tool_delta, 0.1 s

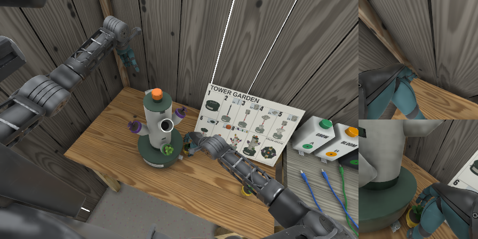R 84 727 387, -24 97 -3, -15 0 99, 65, tips 15 6 125, 24 86 125, 6 86 125, -10 40 66. L -205 521 730, 30 94 -17, 46 -30 -83, 96, tips 16 17 120, 21 -109 123, 4 -112 123, -12 -112 119. Base. Camera 779, 4 79 61, 100 -5 0

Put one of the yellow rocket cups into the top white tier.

R500500507500500500492t500503500i500495500m500495500r500501500 L500500500t500501500i501497498m500499500r500500500 B500500500
